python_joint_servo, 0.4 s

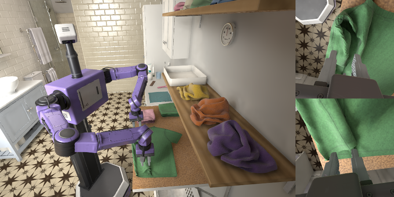R joints 82 32 82 80 -67 -93 -40, 564 -149 931, 0 0 -100, 89 46 0, 26. L joints 98 36 67 118 63 84 -4, 398 90 953, 0 0 -100, 87 49 0, 32. Torso joints 839. Base. Camera 815 -671 1647, -35 81 -47, 93 38 -3
right.servo_j([1.436, 0.559, 1.437, 1.401, -1.173, -1.616, -0.702])
right.gripper.move(0.026)
left.servo_j([1.702, 0.631, 1.164, 2.053, 1.092, 1.463, -0.075])
left.gripper.move(0.032)
torso.move(0.839)
base.move(0.000, 0.000, 0.000)

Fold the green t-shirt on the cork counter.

right.servo_j([1.425, 0.546, 1.440, 1.394, -1.184, -1.608, -0.807])
left.servo_j([1.665, 0.660, 1.176, 2.074, 1.050, 1.474, 0.198])
